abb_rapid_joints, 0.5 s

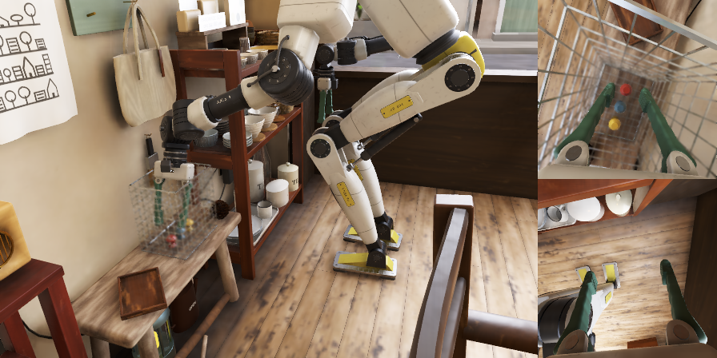R joints 2 10 -16 123 17 -86 2, 249 -259 465, 0 0 -100, 0 -100 0, 124. L joints 41 31 -9 72 -31 -71 -43, 474 572 388, 0 37 -93, 98 17 6, 49. Torso joints 253. Camera -148 1371 951, 34 -84 -42, -93 -36 -4
T_ROB_R: MoveAbsJ [1.6,10.1,-15.7,123.3,16.8,-85.6,1.8], vmax, fine, tool0;
T_ROB_R: g_MoveTo 124.0;
T_ROB_L: MoveAbsJ [40.6,31.2,-8.6,72.3,-31.3,-70.6,-42.5], vmax, fine, tool0;
T_ROB_L: g_MoveTo 48.7;
Set_torso [252.5];

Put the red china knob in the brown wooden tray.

T_ROB_R: MoveAbsJ [1.6,10.1,-15.7,123.3,16.8,-85.5,1.8], vmax, fine, tool0;
T_ROB_L: MoveAbsJ [44.0,31.1,-14.5,64.5,-26.4,-66.6,-43.3], vmax, fine, tool0;
